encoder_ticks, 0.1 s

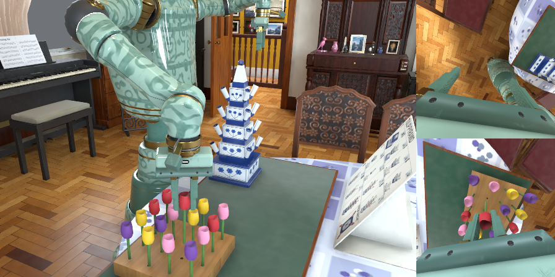R joints 58 85 -87 76 115 -69 -102, 319 -626 186, -1 0 -100, -94 -33 1, 24. L joints 97 76 -83 125 -125 122 -172, 346 340 422, 0 0 -100, 1 -100 0, 110. Torso joints 442. Base. Camera 531 -1237 568, -24 91 -34, 97 26 1
2708,3018,1058,2909,3356,1259,893,24,3155,2917,1104,3475,629,3438,91,110,442,0,0,2048

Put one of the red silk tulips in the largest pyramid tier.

2771,3016,1112,2922,3399,1081,977,20,3155,2916,1104,3474,629,3438,91,110,442,0,0,2048
